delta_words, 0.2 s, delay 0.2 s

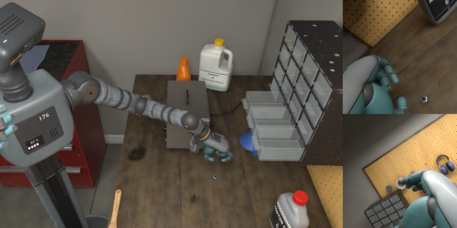R -300 313 348, 57 10 82, 77 -41 -49, 96, tips 15 -12 123, 21 106 124, 4 106 125, -13 107 122, -28 104 102. L 177 870 691, 4 100 0, -99 4 10, 14, tips 17 -26 107, 17 -67 108, 6 -43 74, -10 -40 66, -21 -40 59. Camera 968, 0 67 74, 100 0 0

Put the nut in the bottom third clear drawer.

R right 0 tipaway 0 L down 55 near 5 tipleft 2 open 1t500500500i500500500m500500499r500500500l499500500
